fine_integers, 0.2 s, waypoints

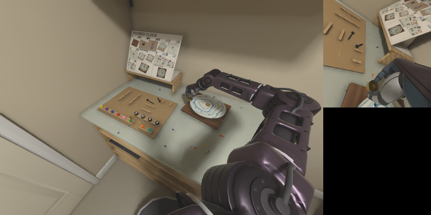R 458 -482 115, 0 0 -100, 100 -7 0, 11, tips 12 23 105, 13 55 105, 6 38 52, -8 35 47, -18 35 42. Base. Head -34 44. Camera 119 -49 530, 60 -40 -69, -56 -83 0
45802,-48238,11455,-22978,-21382,19,1074,1243,2332,10455,1296,5505,10537,564,3827,5241,-804,3523,4675,-1834,3526,4234,0,0,0,-5909,7603

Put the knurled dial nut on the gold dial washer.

42944,-53174,11393,-23613,-20665,7,0,1374,3602,10047,1493,4359,10223,565,3830,5234,-816,3449,4734,-1809,3528,4228,-9,-12,2,-5863,7587
